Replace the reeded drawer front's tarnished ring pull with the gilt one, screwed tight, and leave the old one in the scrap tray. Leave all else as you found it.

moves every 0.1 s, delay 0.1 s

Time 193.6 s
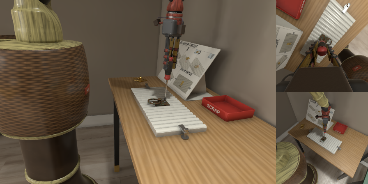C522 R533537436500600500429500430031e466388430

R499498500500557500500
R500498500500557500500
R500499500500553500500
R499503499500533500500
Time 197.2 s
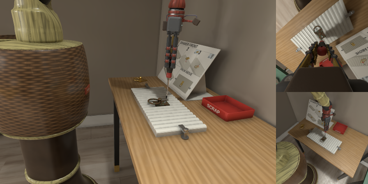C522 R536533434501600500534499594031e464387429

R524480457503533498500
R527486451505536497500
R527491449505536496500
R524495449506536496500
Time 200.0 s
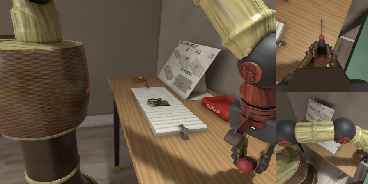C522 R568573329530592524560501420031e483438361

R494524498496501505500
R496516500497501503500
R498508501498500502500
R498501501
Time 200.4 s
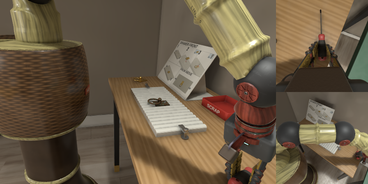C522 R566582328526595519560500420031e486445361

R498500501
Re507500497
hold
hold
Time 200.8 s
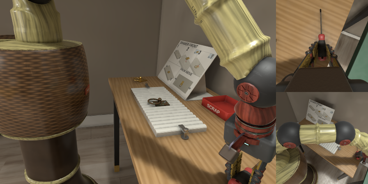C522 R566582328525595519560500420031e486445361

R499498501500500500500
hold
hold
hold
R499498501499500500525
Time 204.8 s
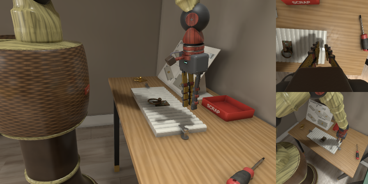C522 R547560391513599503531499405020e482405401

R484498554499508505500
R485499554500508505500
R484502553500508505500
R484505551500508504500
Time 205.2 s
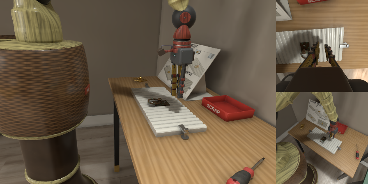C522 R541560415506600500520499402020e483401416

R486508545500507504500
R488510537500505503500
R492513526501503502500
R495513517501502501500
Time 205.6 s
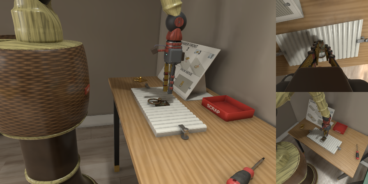C522 R535565434501600499511498401020e484403429

R497511507
R498508501501501500500
R498504499
R499501499
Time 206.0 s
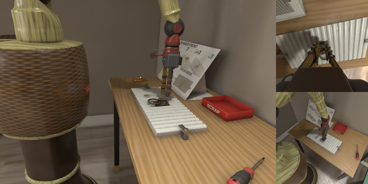C522 R535570437500600499509499400020e487407432

R499500499
hold
hold
hold
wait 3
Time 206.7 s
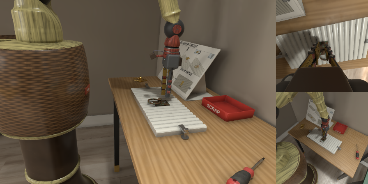C522 R535571437500600500509500400020e487408432

R499499498
hold
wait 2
R499501498
R499505497
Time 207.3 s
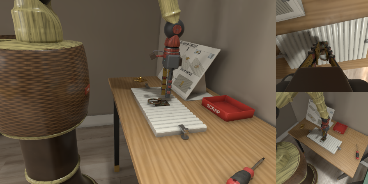C522 R535571437500600500509500400020e487408432

R500509496500501500500
R500511496
R500511498
R499509499
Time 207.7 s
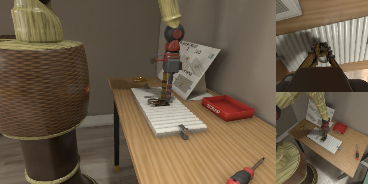C522 R535576436500600500508500400020e490411432

R498505499
R499502499
hold
hold
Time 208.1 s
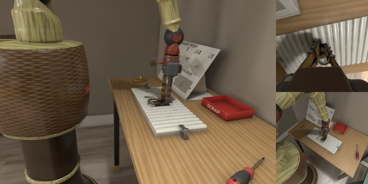C522 R535578436500600499508499400020e491414432

R499498499500501500487
hold
hold
hold
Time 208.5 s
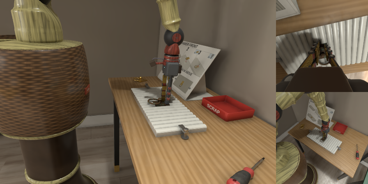C522 R535578435500600499507499400016e491414432

hold
hold
R500498498500500500497
R500498498500500500497
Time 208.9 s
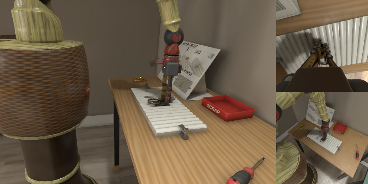C522 R535578436500600500508500400008e491414432

hold
hold
R499497498
R499495498
R499490500
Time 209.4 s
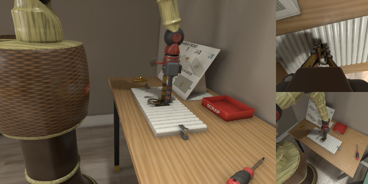C522 R535578436500600500507500400008e491414432

R498485504
R496480514500499500500
R493478525500498500500
R491477537500496500500
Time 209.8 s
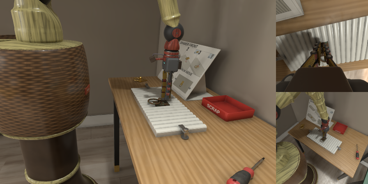C522 R534573438500600500508500400008e488410433

R488479546500495500500
R487484552500493500500
R487489554501491501500
R487493555501490501500
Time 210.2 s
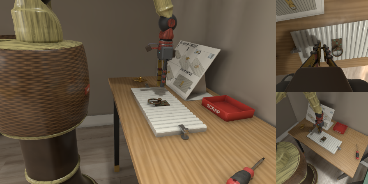C522 R530565458501600499516499401008e481403445

R487494556501490500500
R486496556501489500500
R485497556501489501500
R486499557501490501500
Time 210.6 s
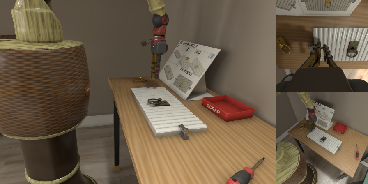C522 R525563483501600499531499405008e476403460

R487500557501490500500
R486502556501490500500
R486503556501490500500
R486506556502490500500
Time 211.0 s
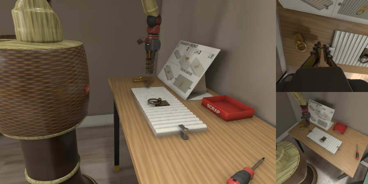C522 R519563508500600498545498411008e472407474

R487509553502490501500
R489512545501492501500
R491514536501494500500
R494514524501496500500
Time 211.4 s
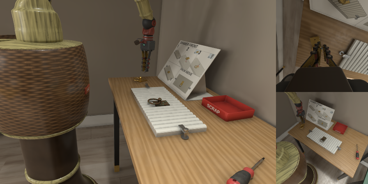C522 R514567531500600499557499418008e468415487

R496512513501498500500
R498509504
R499506500
R499504499
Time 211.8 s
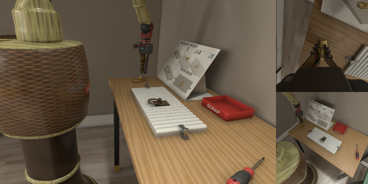C522 R513573539500600499560499420008e468421492

R499502499
hold
hold
hold
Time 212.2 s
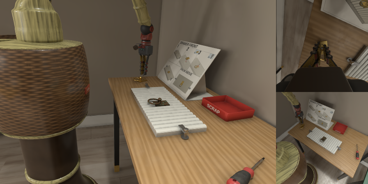C522 R513575539500600499560500420008e469422493

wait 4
R499499499
R500502499
R500504499
R500504499
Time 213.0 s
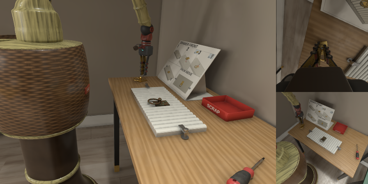C522 R513576539500600499560500420008e469422493

R499503499
R498504499
R498504499
R499503499
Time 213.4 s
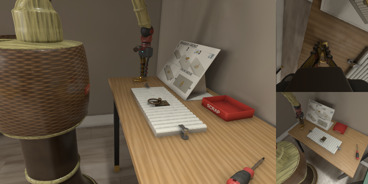C522 R513579539500600499560500420008e470424494

R499502499
R499503499
R499503499
R499502499
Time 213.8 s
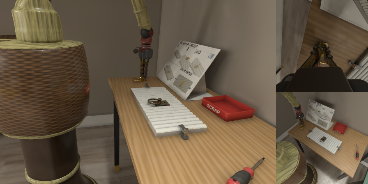C522 R513581539500600499560500420008e470426494

R499502499
R499501499
hold
hold
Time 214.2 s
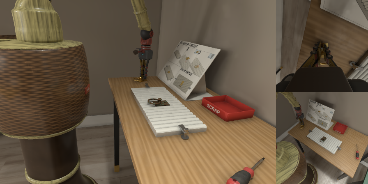C522 R513582539500600499560500420008e471427495

R499498499500501500512
hold
hold
hold
hold
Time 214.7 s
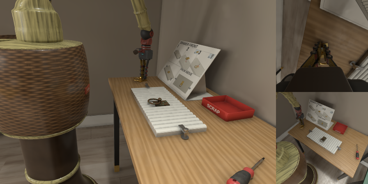C522 R513582539500600499559500419009e471427495

hold
hold
hold
R499498499501500500512
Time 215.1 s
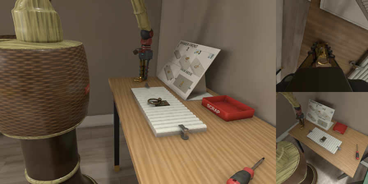C522 R513582539500600499559500419020e471427495

R499496499
R499492498
R499484496
R499478492500500499500
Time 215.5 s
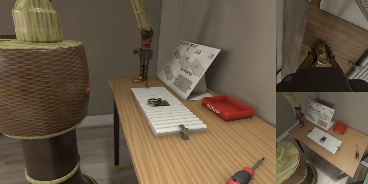C522 R513581539499600500559500419021e471426494

R500472482500503499500
R500470471500508499500
R501471460501514499500
R501475452501519498500
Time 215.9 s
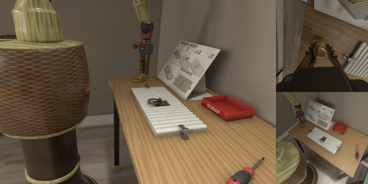C522 R513570531501600500555500416032e468416488

R501480447501524496500
R501484445500527494500
R502486443500528493500
R502488444500527491500e495483475
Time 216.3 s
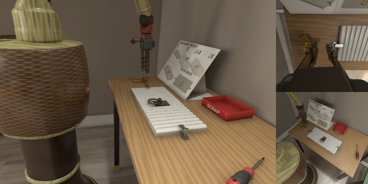C522 R514562509507600502523500403032e466403474

R501491447499525490500
R502493452498523490500
R502494455497522489500
R502495456496521487500
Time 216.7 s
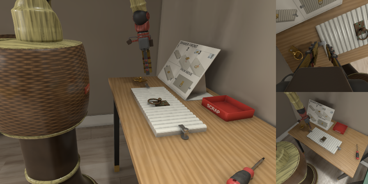C522 R515558486520598497486500401032e461398462

R503496456494521487500
R504497453492522485500
R505499450491524484500
R505503450490523484500
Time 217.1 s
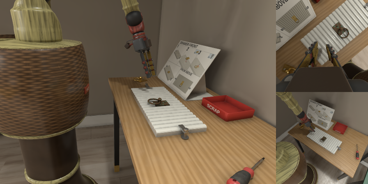C522 R516557467535592481455499411032e448403452

R506507453489521485500
R506510460490516488500
R506512469492512491500
R505511479495507494500
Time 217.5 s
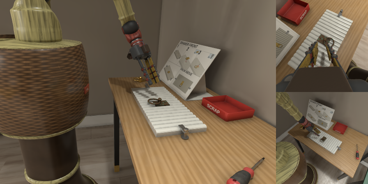C522 R519561447543580458430500429032e446415450

R504509487497503497500
R503505493
R501502496
R500500498
